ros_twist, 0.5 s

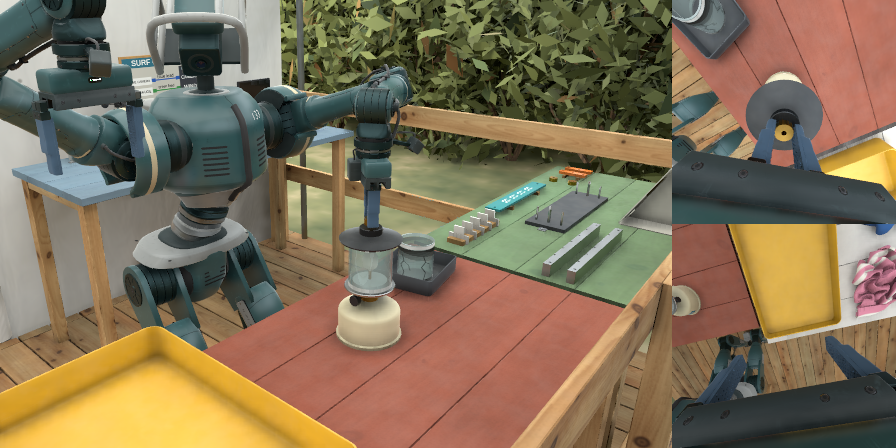R 349 -425 429, 0 0 -100, 0 -100 0, 110. L 492 13 250, 0 -1 -100, 75 -66 0, 23. Base. Camera 1115 -795 632, -62 70 -36, 75 66 0

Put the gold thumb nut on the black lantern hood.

right_twist: {linear: {x: 0.000, y: 0.000, z: 0.000}, angular: {x: 0.00, y: 0.00, z: 0.00}}
right_gripper: {position: 0.110}
left_twist: {linear: {x: 0.000, y: 0.001, z: 0.000}, angular: {x: 0.00, y: -0.02, z: -1.98}}
left_gripper: {position: 0.019}
cmd_vel: {linear: {x: 0.000, y: 0.000}, angular: {z: 0.000}}
